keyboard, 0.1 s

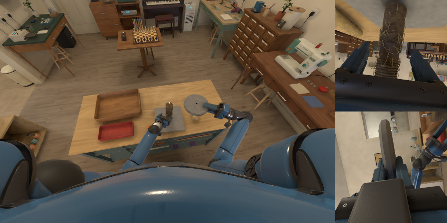R 217 552 360, -94 0 33, 0 100 0, 22. L -12 809 428, 34 57 75, -91 0 41, 82. Base. Camera 962, 0 86 51, 100 0 0

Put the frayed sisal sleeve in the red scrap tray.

R> x22 L> d5 f3 w11
